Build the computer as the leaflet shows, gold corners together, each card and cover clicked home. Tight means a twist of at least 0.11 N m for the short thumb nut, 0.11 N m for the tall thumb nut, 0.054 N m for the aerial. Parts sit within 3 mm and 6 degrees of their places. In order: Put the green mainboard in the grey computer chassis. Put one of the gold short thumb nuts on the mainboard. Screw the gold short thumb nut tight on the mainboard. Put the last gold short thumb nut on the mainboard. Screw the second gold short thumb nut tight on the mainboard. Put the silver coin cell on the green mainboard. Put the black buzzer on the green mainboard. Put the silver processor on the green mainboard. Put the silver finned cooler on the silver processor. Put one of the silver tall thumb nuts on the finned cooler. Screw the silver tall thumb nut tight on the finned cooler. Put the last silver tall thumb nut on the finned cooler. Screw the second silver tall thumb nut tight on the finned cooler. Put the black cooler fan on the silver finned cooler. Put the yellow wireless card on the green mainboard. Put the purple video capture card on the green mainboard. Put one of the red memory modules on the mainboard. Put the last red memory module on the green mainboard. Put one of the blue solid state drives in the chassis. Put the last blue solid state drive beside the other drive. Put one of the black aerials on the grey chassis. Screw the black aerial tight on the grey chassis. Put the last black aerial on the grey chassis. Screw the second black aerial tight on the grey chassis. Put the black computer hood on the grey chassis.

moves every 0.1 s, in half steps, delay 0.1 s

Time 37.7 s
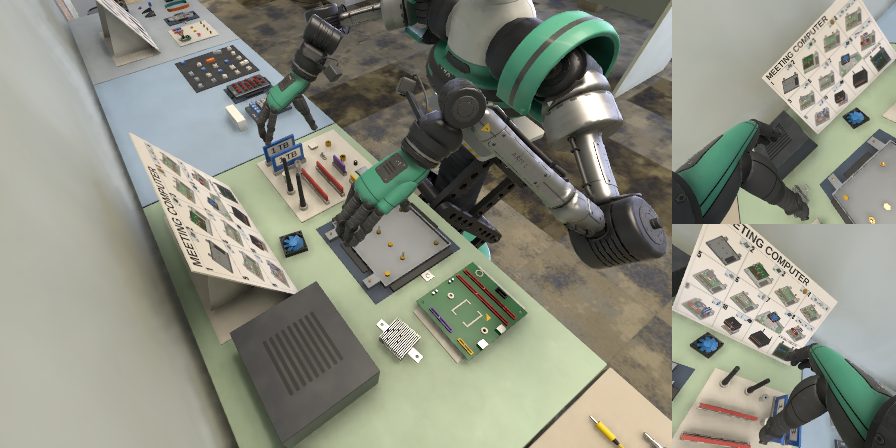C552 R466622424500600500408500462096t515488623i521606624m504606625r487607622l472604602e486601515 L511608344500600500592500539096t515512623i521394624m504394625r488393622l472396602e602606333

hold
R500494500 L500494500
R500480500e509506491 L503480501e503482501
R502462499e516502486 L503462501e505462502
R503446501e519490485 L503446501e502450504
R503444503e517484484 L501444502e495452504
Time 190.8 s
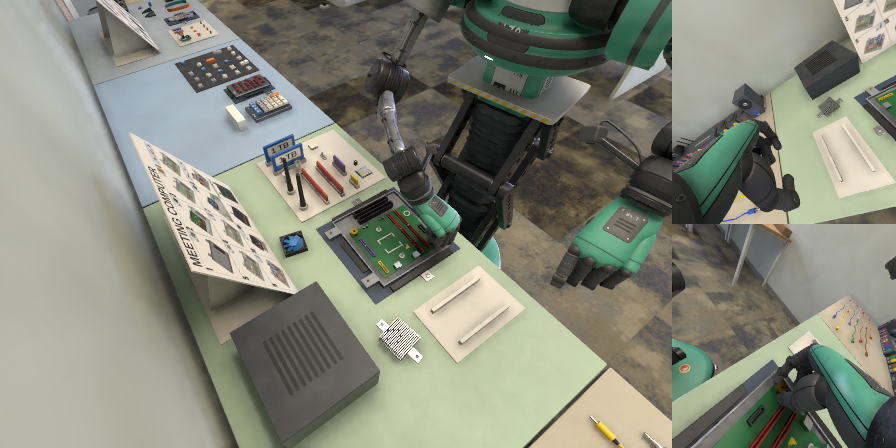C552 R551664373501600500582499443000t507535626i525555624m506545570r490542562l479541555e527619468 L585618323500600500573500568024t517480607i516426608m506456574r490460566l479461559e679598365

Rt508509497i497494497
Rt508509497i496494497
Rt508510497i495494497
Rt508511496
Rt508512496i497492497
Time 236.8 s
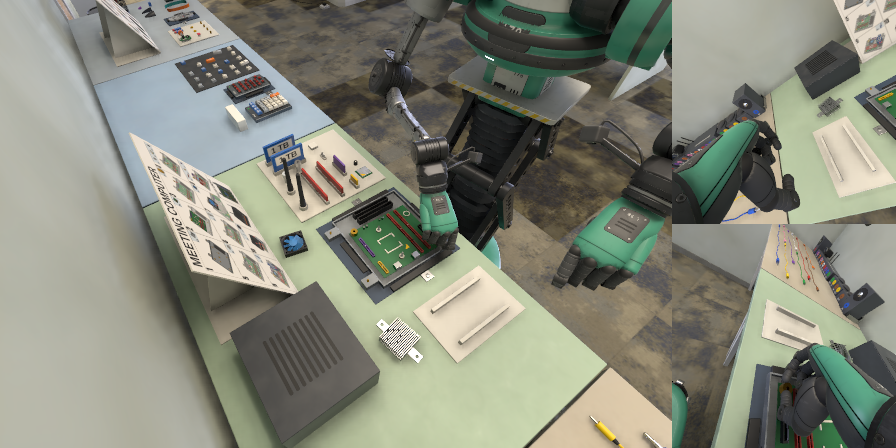C552 R553667373502600501517501402003t512533607i519558609m507545562r490543556l478542551e531624479 L586618322500600500573500568024t517480607i516426608m506456574r490460566l479461559e679598365

R493500499501534502500
R493500499500534500500
R493498499500532500500
R491498500500520500500
hold
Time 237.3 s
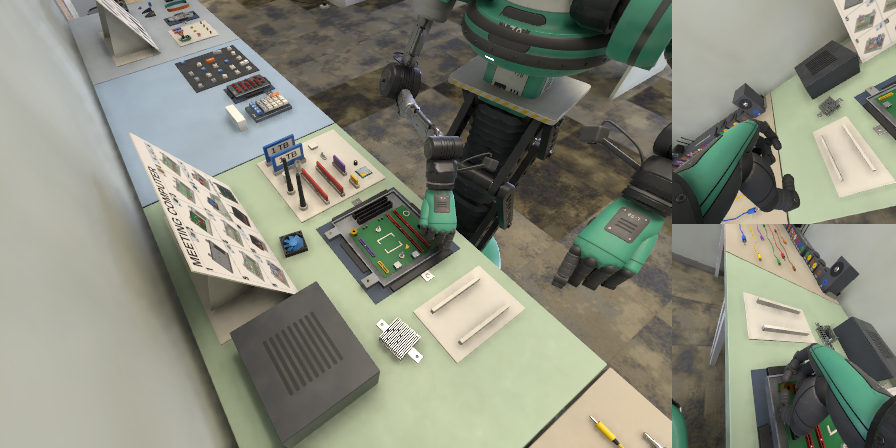C552 R553667373502600501490501401003t514534607i519558609m507545562r490543556l478542551e538627480 L586618322500600500573500568024t517480607i516426608m506456574r490460566l479461559e679598365

hold
Rt506519488i504481486
R493498499
R495500498
R497500499
hold
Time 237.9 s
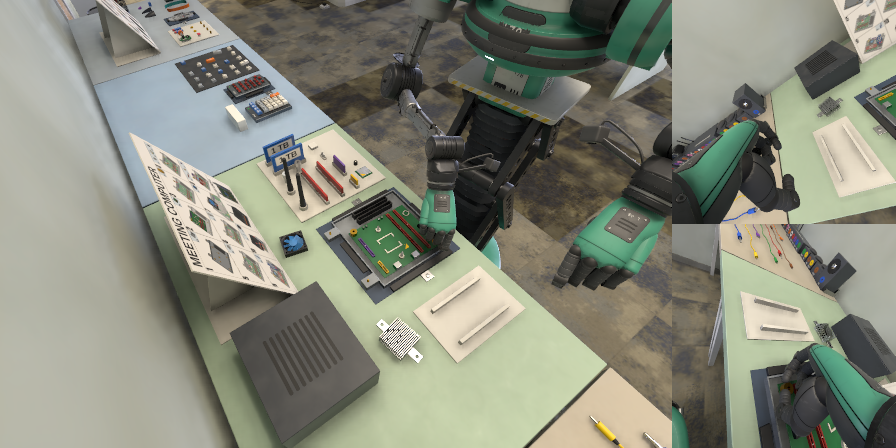C552 R553667373502600501489501401003t513534607i519558609m507545562r490543556l478542551e539627480 L586618322500600500573500568024t517480607i516426608m506456574r490460566l479461559e679598365

hold
R497500499
hold
hold
R500500500
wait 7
Rt506514492i503486491
Rt502504498i501496498
Rt500499500i500501500
Rt500498500
Rt500497500i500503500
Rt500497500i500503500
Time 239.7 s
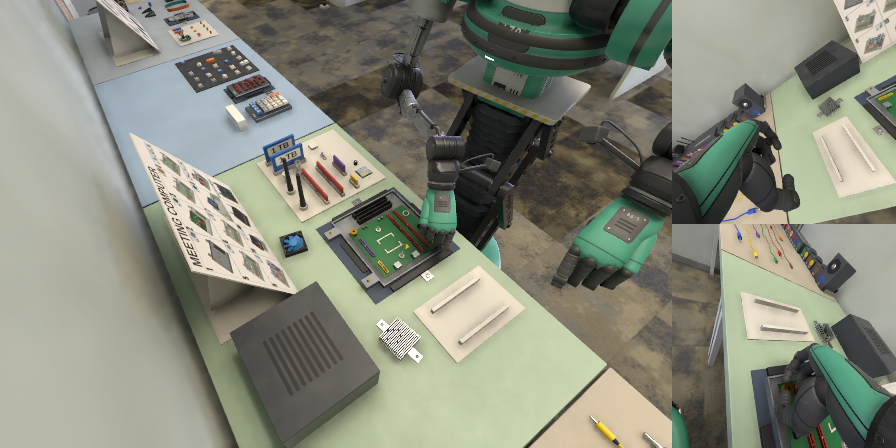C552 R553667373501600501489501401004t512533607i519558608m507545562r490543556l478542551e539627480 L585618322500600500573500568024t517480607i516426608m506456574r490460566l479461559e679598365

Rt501494500i499508500m500499502r500499502l500499501
Rt503494501i499508500m500498507r500497503
Rt504497500i499506499m500498507r500498506l501498505
Rm500499507r500500504l501499504
Rm500500505r500500503
